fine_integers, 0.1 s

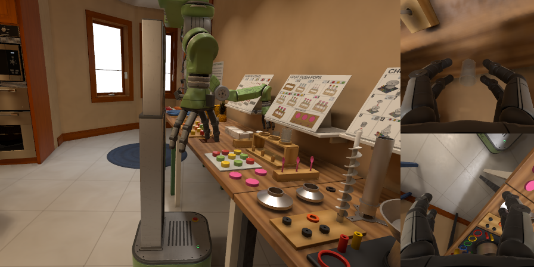R 67 -603 238, 0 0 -100, 71 70 0, 126, tips 18 -74 147, 18 74 147, -18 74 147, -18 -74 147. L 627 243 102, 20 -8 -98, 10 99 -6, 56, tips 19 36 146, 18 -36 146, -18 -36 146, -18 35 146. Base. Camera 18 -1222 415, 9 97 -24, 100 -8 5
6747,-60277,23766,12141,28961,31,12610,1847,-7384,14667,1842,7369,14672,-1842,7369,14671,-1842,-7367,14673,62703,24332,10155,1320,29318,-1040,5581,1882,3597,14601,1842,-3584,14606,-1842,-3597,14616,-1842,3533,14609,0,0,0

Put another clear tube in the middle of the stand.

6763,-60289,23761,12142,28961,28,12610,1847,-7381,14669,1842,7362,14674,-1842,7362,14674,-1842,-7362,14675,65266,24658,9985,1313,29240,-982,5619,1882,3618,14604,1842,-3614,14609,-1842,-3627,14619,-1842,3563,14613,-13,-8,-3
